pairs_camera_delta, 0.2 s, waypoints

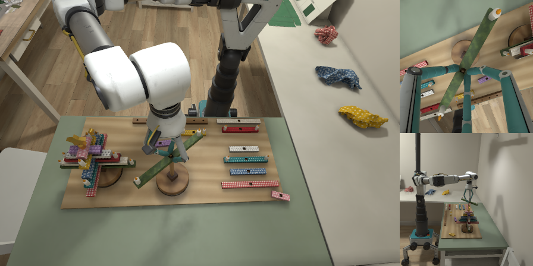R -85 59 564, -9 54 84, -66 -66 36, 10, tips 0 -23 197, 6 4 196, -3 4 197. Base. Camera 740, 9 -51 -85

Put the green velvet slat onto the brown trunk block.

position x=-3 y=+18 z=+31 grip=+19 thumb thumb_x=+0 thumb_y=+38 thumb_z=-16 index index_x=-12 index_y=-27 index_z=-11 middle middle_x=+12 middle_y=-27 middle_z=-11 | base forward=+0 left=+0 turn_left=+0.0
